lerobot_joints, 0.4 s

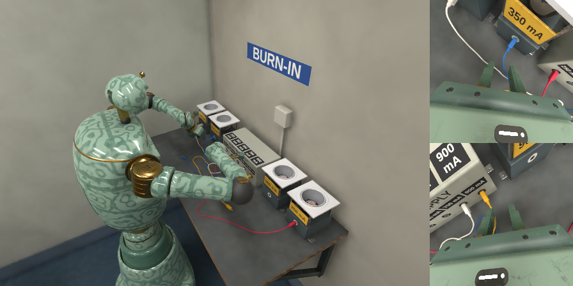R joints 88 37 -97 120 80 -110 -38, 494 -158 94, 50 -16 -85, -34 -94 -2, 32. L joints 80 53 -89 126 76 -109 -47, 484 252 94, 49 21 -85, 40 -92 1, 32. Torso joints 308. Base. Camera 2 -914 960, 36 73 -59, 88 -47 -5
{"right_j1.pos": 87.8, "right_j2.pos": 36.7, "right_j3.pos": -97.2, "right_j4.pos": 119.8, "right_j5.pos": 80.5, "right_j6.pos": -109.9, "right_j7.pos": -37.8, "right_grip.pos": 29, "left_j1.pos": 79.8, "left_j2.pos": 53.2, "left_j3.pos": -88.5, "left_j4.pos": 125.6, "left_j5.pos": 76.3, "left_j6.pos": -108.6, "left_j7.pos": -47.1, "left_grip.pos": 29, "t1.pos": 308.4, "forward.pos": 0.0, "left.pos": 0.0, "turn_left.pos": 0.0}

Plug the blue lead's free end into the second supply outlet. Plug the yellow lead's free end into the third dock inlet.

{"right_j1.pos": 91.6, "right_j2.pos": 34.4, "right_j3.pos": -101.4, "right_j4.pos": 121.6, "right_j5.pos": 92.5, "right_j6.pos": -120.7, "right_j7.pos": -13.3, "right_grip.pos": 29, "left_j1.pos": 85.1, "left_j2.pos": 46.8, "left_j3.pos": -95.0, "left_j4.pos": 127.1, "left_j5.pos": 92.3, "left_j6.pos": -126.9, "left_j7.pos": -12.7, "left_grip.pos": 29, "t1.pos": 308.2, "forward.pos": 0.0, "left.pos": 0.0, "turn_left.pos": 0.0}
